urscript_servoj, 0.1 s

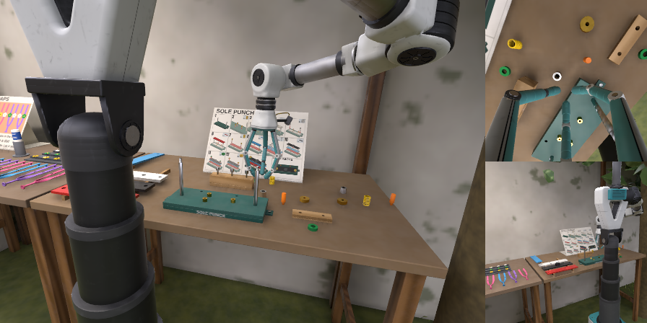R joints 61 57 -83 109 -111 79 51, 414 -210 93, 0 0 -100, -100 -3 0, 24, tips 0 -19 200, 16 9 200, -15 9 200. Torso joints 487. Base. Camera -311 -327 351, 93 23 -29, 25 -97 4
servoj([1.0709, 0.9877, -1.4493, 1.8967, -1.9346, 1.3774, 0.8933])
rq_move(221)
set_thumb([0.000, -0.019, 0.200])
set_index([0.016, 0.009, 0.200])
set_middle([-0.015, 0.009, 0.200])
set_torso([0.487])
set_base([0.000, 0.000, 0.0000])

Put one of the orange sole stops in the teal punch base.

servoj([1.0496, 1.1302, -1.4555, 1.8874, -1.9068, 1.3023, 0.7562])
set_middle([-0.016, 0.009, 0.200])
set_base([0.000, 0.000, -0.0001])
